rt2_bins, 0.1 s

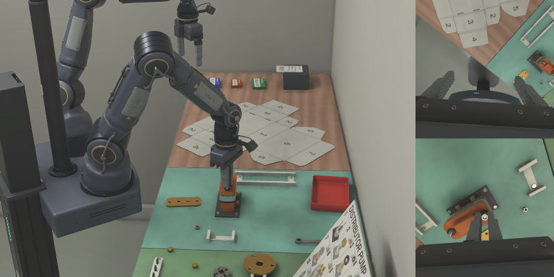R 364 -336 968, 0 0 -100, -87 -49 0, 11. L 445 31 1232, 0 0 -100, 0 -100 0, 110. Base. Camera -436 -1711 1911, 42 79 -45, 87 -49 -3

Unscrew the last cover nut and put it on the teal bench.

0 128 128 128 128 128 171 255 128 128 128 128 128 128 0 128 128 128
